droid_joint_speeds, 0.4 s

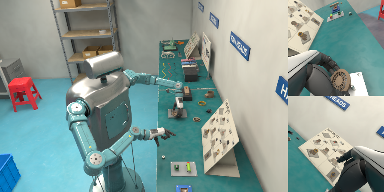R joints 71 32 -90 122 3 -48 74, 462 50 151, 32 41 -85, 65 56 51, 72, tips 15 -12 123, 16 106 124, 6 43 75. L joints -21 61 25 94 95 -75 -46, 319 477 34, -26 -13 -96, -78 61 14, 53, tips 15 -11 124, 24 -79 125, 6 -80 125. Torso joints 281. Base. Camera 952 -842 1045, -50 71 -50, 84 54 -7

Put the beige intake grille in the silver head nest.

[-0.39, 0.02, 0.29, -0.13, -0.38, 0.36, 1.28, 0.26, 0.000, 0.000, 0.000, 0.000, 0.000, 0.000, 0.000, 0.000, 0.000, 0.00, 0.00, 0.00, 0.00, 0.00, 0.00, 0.00, 0.60, 0.000, 0.000, 0.000, 0.000, 0.000, 0.000, 0.000, 0.000, 0.000, -0.001, 0.000, 0.000, 0.000]
